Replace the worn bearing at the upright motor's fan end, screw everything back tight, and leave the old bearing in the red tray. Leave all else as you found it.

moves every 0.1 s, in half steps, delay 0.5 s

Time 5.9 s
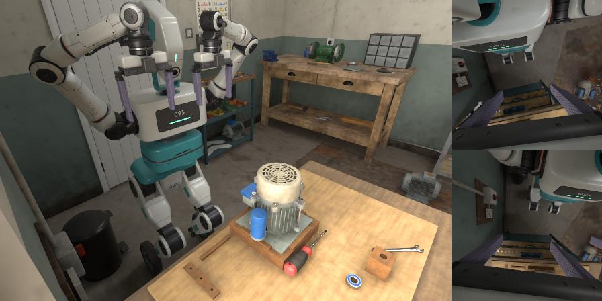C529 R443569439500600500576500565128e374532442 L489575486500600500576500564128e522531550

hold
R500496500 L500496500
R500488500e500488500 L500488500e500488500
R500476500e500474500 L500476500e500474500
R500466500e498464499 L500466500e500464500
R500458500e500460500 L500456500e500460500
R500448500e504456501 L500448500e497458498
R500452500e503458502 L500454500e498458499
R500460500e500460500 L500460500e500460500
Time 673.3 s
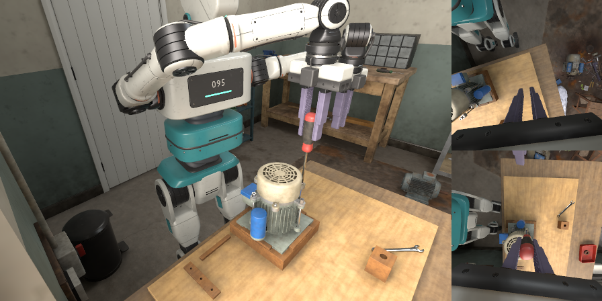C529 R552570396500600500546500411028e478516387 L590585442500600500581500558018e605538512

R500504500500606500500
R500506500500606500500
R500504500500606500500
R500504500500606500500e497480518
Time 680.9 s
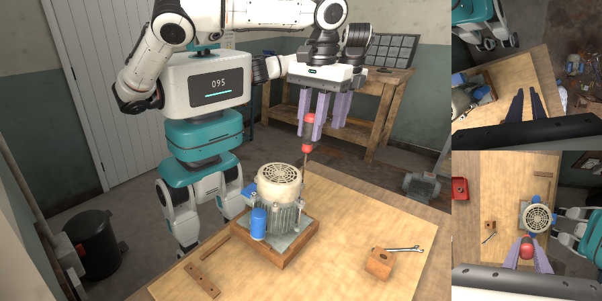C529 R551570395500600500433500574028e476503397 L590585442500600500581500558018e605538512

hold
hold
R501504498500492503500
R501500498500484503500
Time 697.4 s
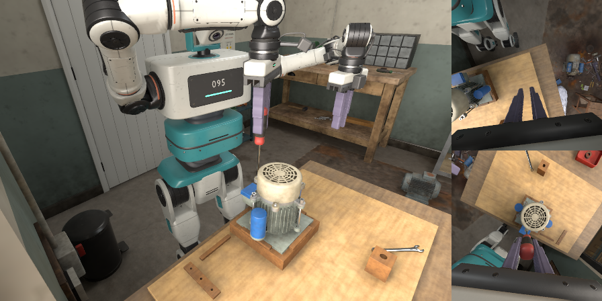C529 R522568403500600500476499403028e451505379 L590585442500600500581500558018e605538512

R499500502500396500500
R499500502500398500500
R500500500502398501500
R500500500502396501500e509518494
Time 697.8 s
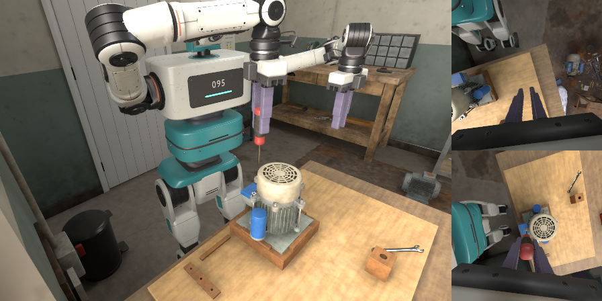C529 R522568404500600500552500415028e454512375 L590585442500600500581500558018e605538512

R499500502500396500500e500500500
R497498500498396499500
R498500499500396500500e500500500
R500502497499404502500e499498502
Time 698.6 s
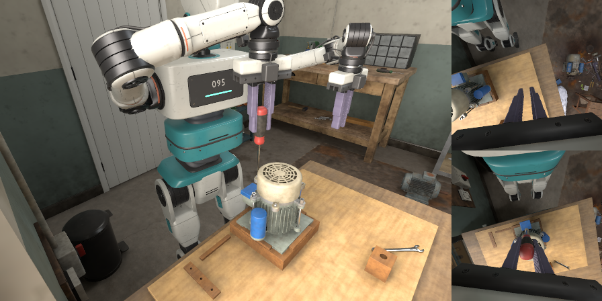C529 R522568404500600500584500554028e456519371 L590585442500600500581500558018e605538512

R500504500500544500500
R502504501500584500500e491478509
R502504501500602500500
R503504500500606500500
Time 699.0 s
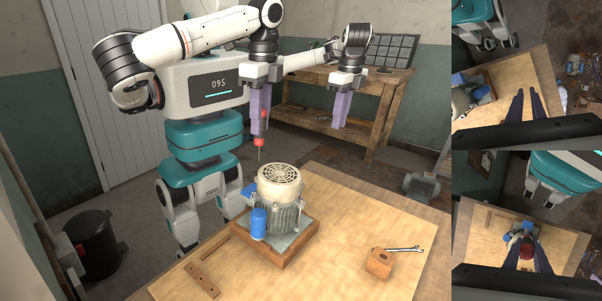C529 R522569404500600500559500581028e456520371 L590585442500600500581500558018e605538512

R501504498500606500500e488472514
R501504498500606500500
R500504500500606500500
R500504500500606500500e490470517
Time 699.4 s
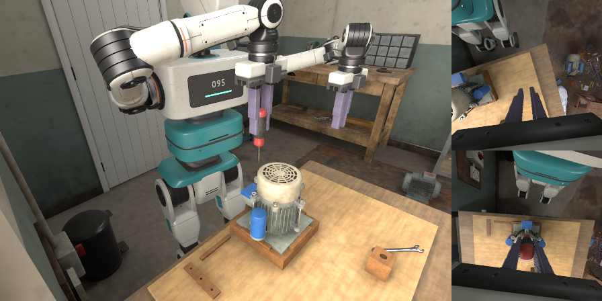C529 R522569404500600500587500549028e455516372 L590585442500600500581500558018e605538512

R501504498500606500500
R501504498500606500500
R500504500500604500500
R500504500500604500500
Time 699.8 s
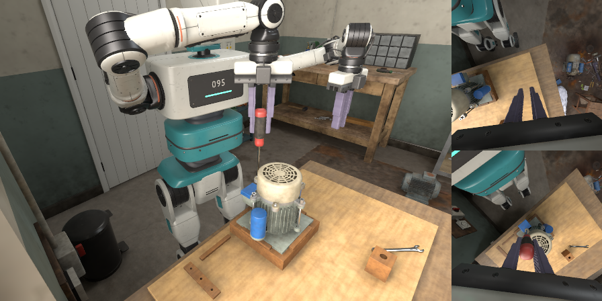C529 R522569404500600500596500472028e453510375 L590585442500600500581500558018e605538512

R500504500500606500500
R500504500500606500500
R500504500500606500500
R501504498500606500500e494468533
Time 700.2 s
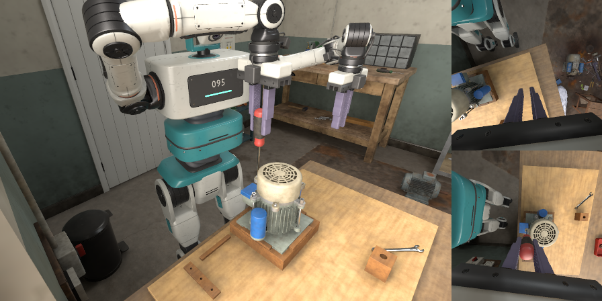C529 R522570403500600500547500412028e451504379 L590585442500600500581500558018e605538512

R500504500500604500500
R500504500500604500500
R498504499500606500500e497470539
R498504499500606500500
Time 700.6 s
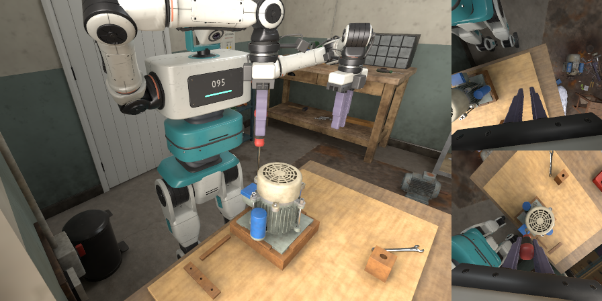C529 R522570403500600500471500404028e449498384 L590585442500600500581500558018e605538512

R500504500500606500500
R500504500499606502500e503486524
R500504500500604500500e502498504
R500504500500596500500e499498504
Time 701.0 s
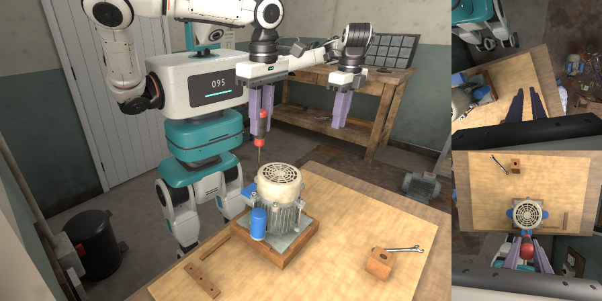C529 R522570403500600500411500454028e448491392 L590585442500600500581500558018e605538512

R500504500500562500500
hold
hold
hold
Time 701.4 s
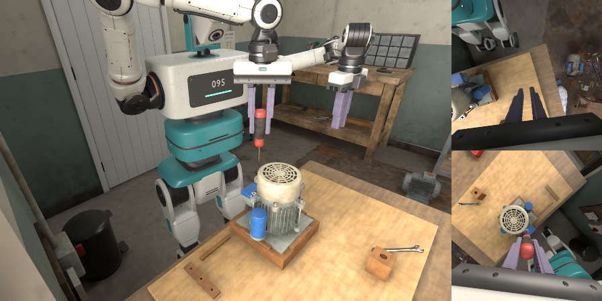C529 R522570403500600500405500531028e448488397 L590585442500600500581500558018e605538512

R500498500
R500492500500494500500
R500490500500458500500
R500496500500418500500
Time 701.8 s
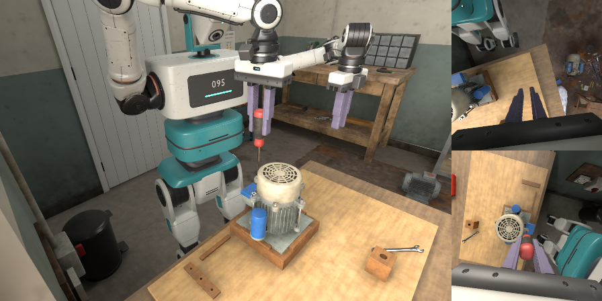C529 R522570403500600500422500563028e448487399 L590585442500600500581500558018e605538512

R501500498500400500500
R501500498500396500500
R502500501500396500500
R502500501500398500500
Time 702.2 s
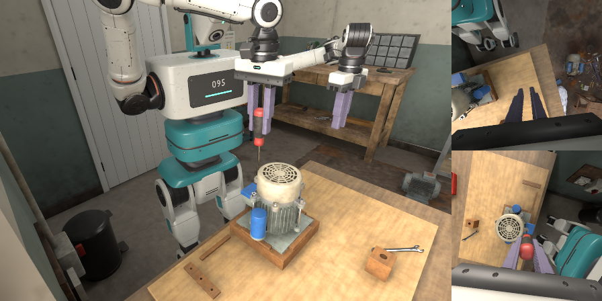C529 R522568403500600500414500552028e448488397 L590585442500600500581500558018e605538512

R500500500502398501500e506528470
R500500500502398501500
R502500501500398500500
R502500501500396500500
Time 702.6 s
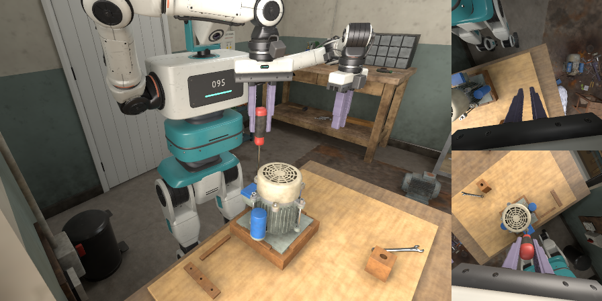C529 R522568403500600500403500476028e449495388 L590585442500600500581500558018e605538512

R500500500500396500500e508528479
R500500500500398500500
R500500503500398500500
R500500503502396501500
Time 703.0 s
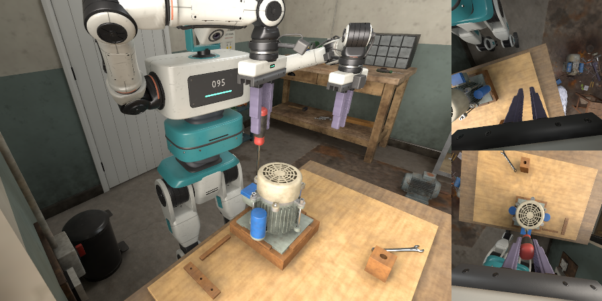C529 R522568403500600500448500414028e450502381 L590585442500600500581500558018e605538512

R499500502502396501500e510524485
R499500502500398500500
R499500502500398500500
R497500500500396500500
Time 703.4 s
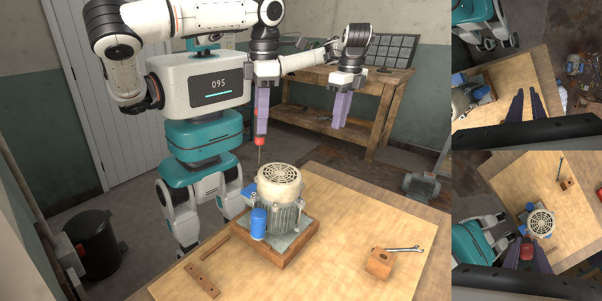C529 R522568404500600500525499403028e452508376 L590585442500600500581500558018e605538512

R500500500500396500500
R500500500499396502500e509516494
R500500500499396502500e502498501
R499500502500398500500
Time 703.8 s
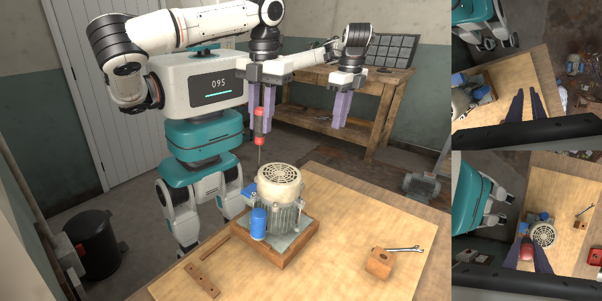C529 R522568404500600500586500450028e455514373 L590585442500600500581500558018e605538512

R497500500502398501500e497500500
R498502499502404501500
R501504498500440500500e500504497
R500510500
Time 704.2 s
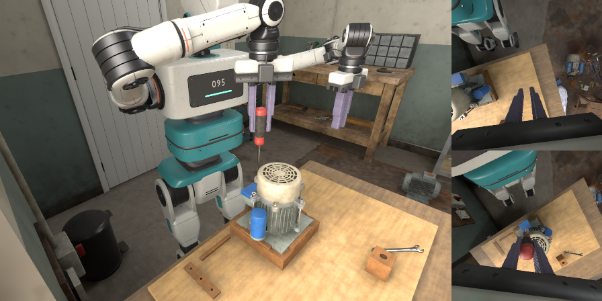C529 R522569404500600500596500527028e456518372 L590585442500600500581500558018e605538512

R499508502
R500504500500508500500
R500504500500544500500
R500504500500584500500
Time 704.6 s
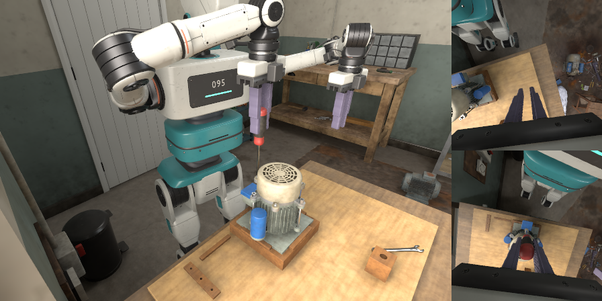C529 R522569404500600500560500580028e456519371 L590585442500600500581500558018e605538512

R502504501500602500500
R502504501500604500500e489474512
R501504498500604500500
R501504498500606500500e488470516
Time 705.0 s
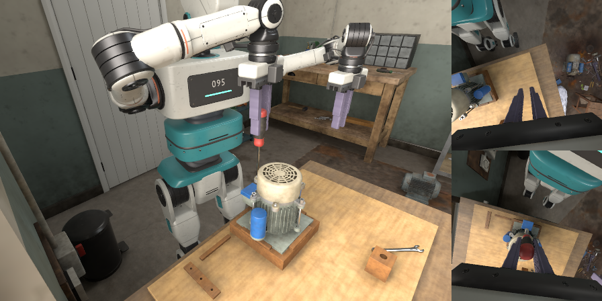C529 R522570404500600500570500571028e456518371 L590585442500600500581500558018e605538512

R501504498500606500500
R500504500500606500500
R500504500500606500500
R501504498500606500500
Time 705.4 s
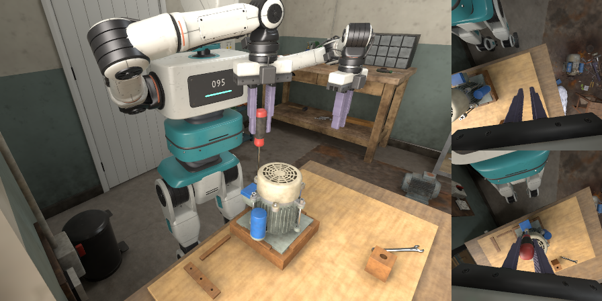C529 R522570404500600500600500502028e454513374 L590585442500600500581500558018e605538512

R501504498500606500500
R500504500500606500500
R500504500499604502500
R500504500499604502500e495468528
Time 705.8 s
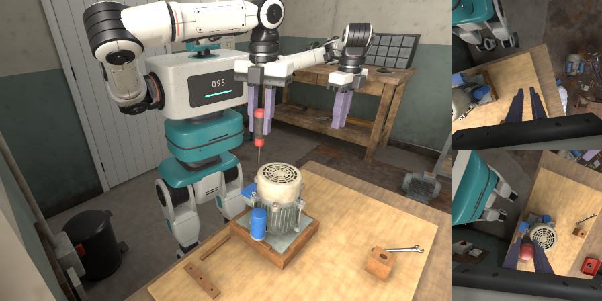C529 R522570404500600500571500430028e452507377 L590585442500600500581500558018e605538512

R498504499500606500500
R498504499500606500500
R500504500500604500500e497470535
R500504500499604502500
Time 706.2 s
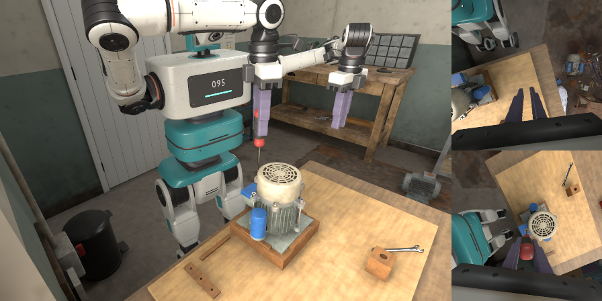C529 R522570403500600500500500400028e450502381 L590585442500600500581500558018e605538512

R500504500499606502500
R498504499500606500500
R498504499500604500500
R499504502500604500500e500484524
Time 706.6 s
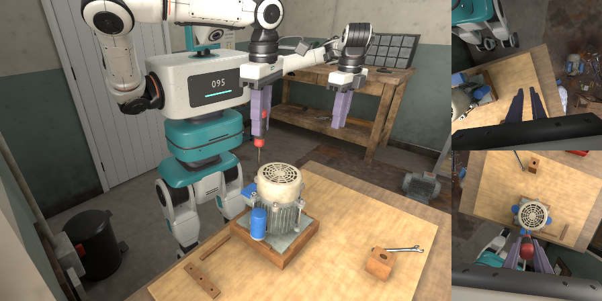C529 R522570403500600500429500430028e449495388 L590585442500600500581500558018e605538512

R499504502499604502500e500496507
R500504500500598500500e501496506
R500504500500562500500
R500504500
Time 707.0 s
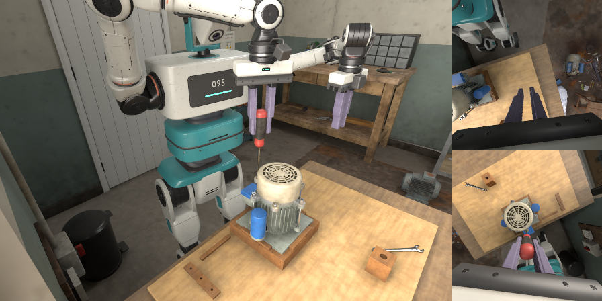C529 R522570403500600500400500502028e448489396 L590585442500600500581500558018e605538512

hold
hold
R500498500
R500492500500494500500
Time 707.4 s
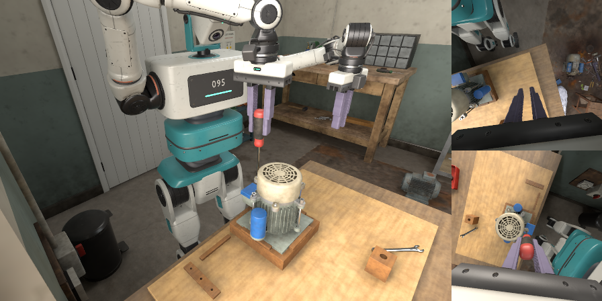C529 R522570403500600500422500562028e448488398 L590585442500600500581500558018e605538512

R500490500500456500500
R501496498500416500500
R501500498500400500500
R501500498502398501500
R502500501500398500500
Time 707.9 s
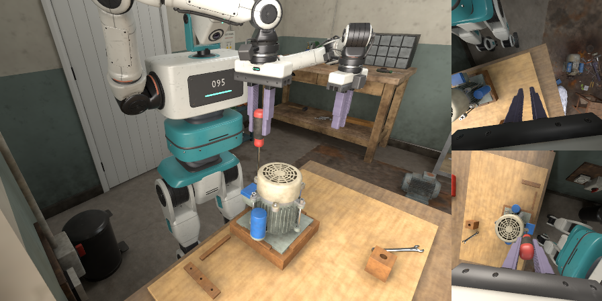C529 R522570403500600500422500563028e448487398 L590585442500600500581500558018e605538512

R502500501500398500500
R500500500500396500500e507528473
R500500500500396500500
R502500501500398500500
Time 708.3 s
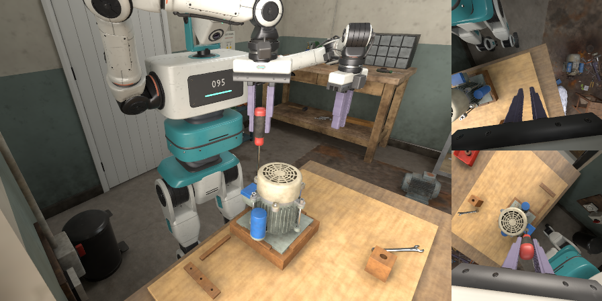C529 R522569403500600500400500506028e448494389 L590585442500600500581500558018e605538512

R502500501502398501500
R502500501502398501500e511528478
R499500502500396500500
R499500502500396500500
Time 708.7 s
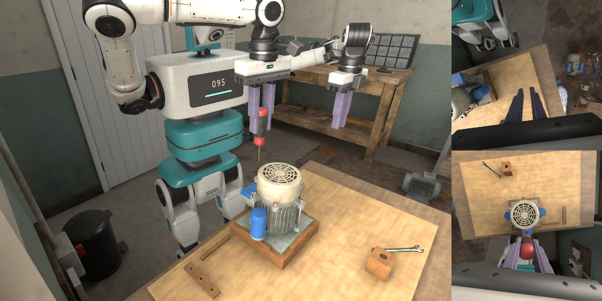C529 R522569403500600500426500433028e450500383 L590585442500600500581500558018e605538512

R499500502500398500500
R500500500500398500500e509524487
R499500502502396501500
R499500502502396501500
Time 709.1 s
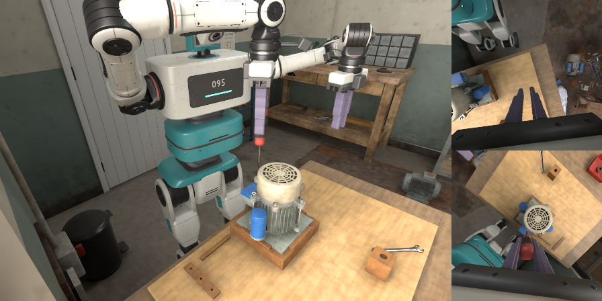C529 R522569403500600500495500400028e452507377 L590585442500600500581500558018e605538512

R499500502500396500500
R499500502500398500500e511522491
R499500502499398502500e508514496
R500500500499396502500e503502500
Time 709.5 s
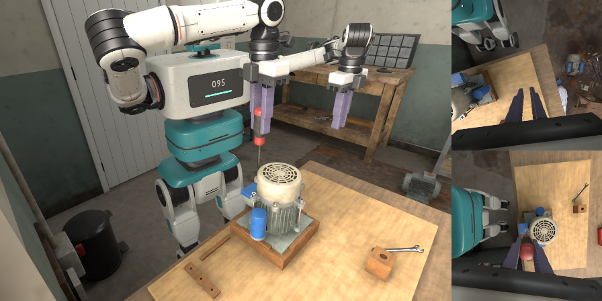C529 R522569403500600500568500427028e454513374 L590585442500600500581500558018e605538512

R500500500500396500500
R498500499500398500500e497500498
R498502499500404500500e493496500
R500504500500440500500
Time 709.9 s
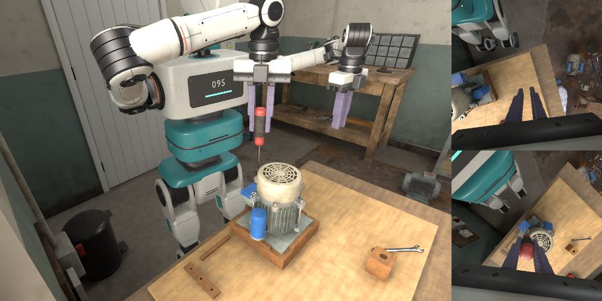C529 R522569404500600500600500497028e456518372 L590585442500600500581500558018e605538512

R500510500500480500500
R500508500
R500504500500508500500
R500504500500544500500
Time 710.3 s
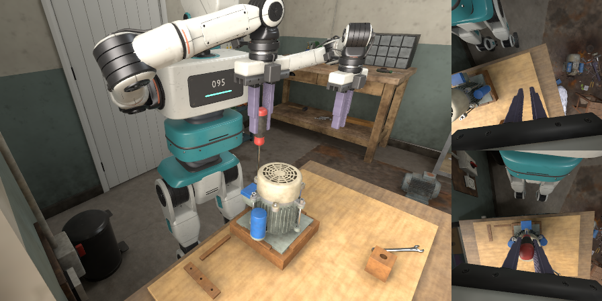C529 R522569404500600500573500569028e456519371 L590585442500600500581500558018e605538512

R500504500500584500500
R502504501500602500500e490474510
R502504501500606500500
R503504500500606500500
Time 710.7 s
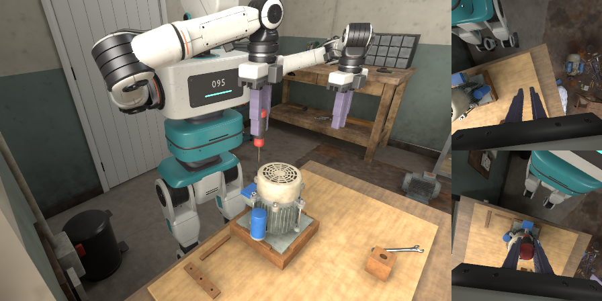C529 R522570404500600500560500580028e456519371 L590585442500600500581500558018e605538512

R501504498500604500500e490472515
R501504498500604500500
R500504500500606500500
R501504498500606500500e489470519
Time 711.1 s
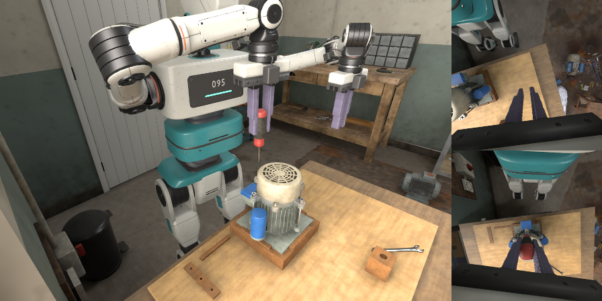C529 R522570404500600500595500531028e454514373 L590585442500600500581500558018e605538512

R501504498500604500500
R500504500500604500500
R500504500500606500500
R500504500500606500500
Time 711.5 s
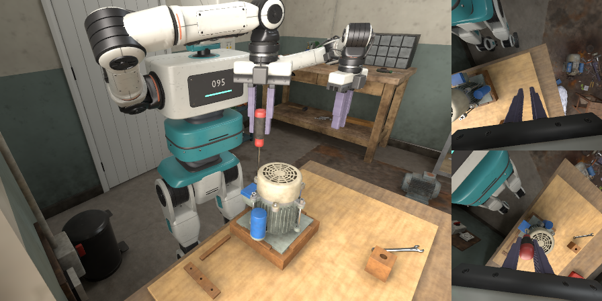C529 R522570404500600500589500454028e453509376 L590585442500600500581500558018e605538512

R500504500500604500500
R500504500500604500500
R498504499500604500500
R498504499500604500500e495470535
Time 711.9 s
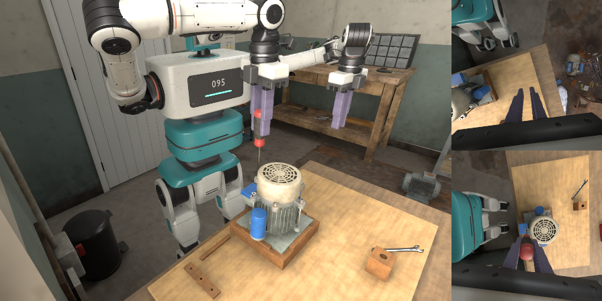C529 R522570403500600500529500404028e451502381 L590585442500600500581500558018e605538512

R500504500500606500500
R500504500499606502500
R500504500500604500500
R498504499500604500500
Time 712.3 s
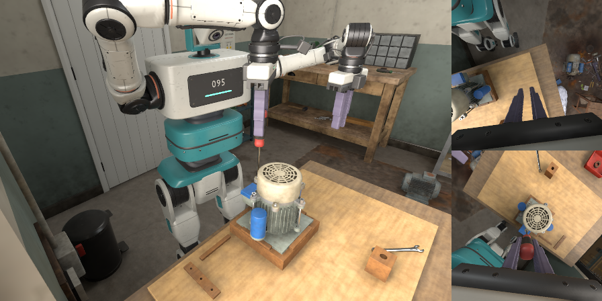C529 R522570403500600500452500412028e449497386 L590585442500600500581500558018e605538512

R500504500500606500500e500484524
R500504500500606500500e501496506
R500504500500596500500e501496506
R500504500500560500500
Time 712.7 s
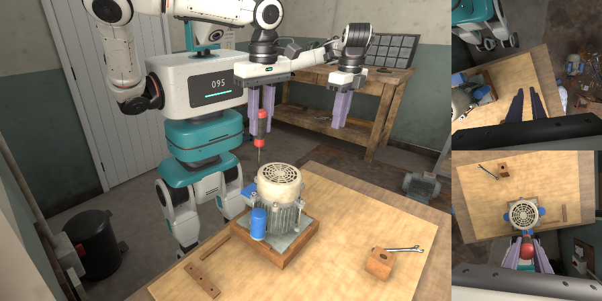C529 R522570403500600500404500473028e448490394 L590585442500600500581500558018e605538512

R500504500500522500500
hold
hold
R500498500
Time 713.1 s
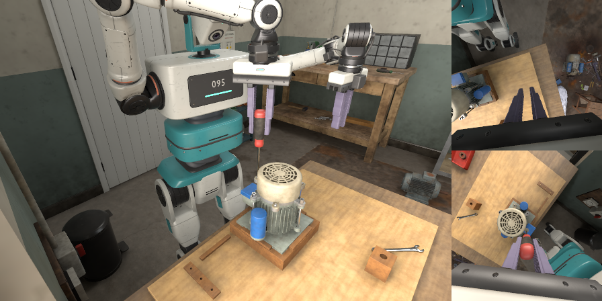C529 R522570403500600500413500549028e448488398 L590585442500600500581500558018e605538512

R500492500500494500500
R500490500500456500500
R500496500500416500500
R501500498500400500500
